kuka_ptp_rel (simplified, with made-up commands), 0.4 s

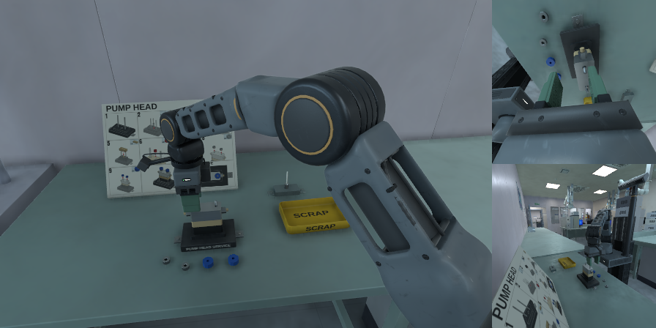R joints -42 37 76 0 66 129, 463 362 142, 0 1 -100, 100 5 0, 45. Torso joints 456. Base. Camera -86 253 544, 87 -3 -49, -5 -100 -2

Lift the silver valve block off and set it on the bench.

PTP_REL {A1 3.02, A2 2.15, A3 2.38, A4 0.04, A5 -4.53, A6 -3.05}
